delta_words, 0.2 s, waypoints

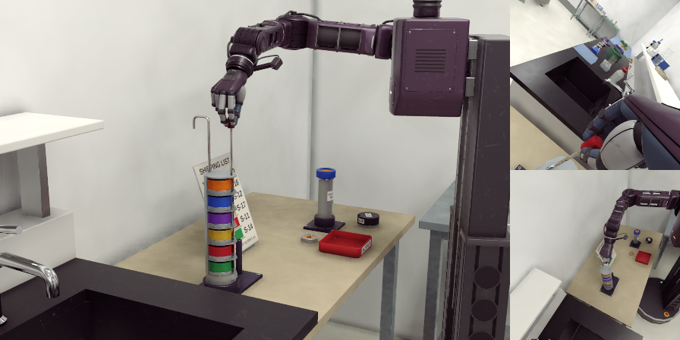R -51 263 1487, -3 100 -5, -45 -6 -89, 7, tips 13 30 103, 20 49 104, 5 51 105, -8 34 50, -16 30 51. Base. Camera 678, 0 24 97, 100 0 0

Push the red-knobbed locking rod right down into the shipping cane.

R left 1 down 45 ccw 1 close 7t502518492i498492497m500489495r500500499l501500500 B500500500
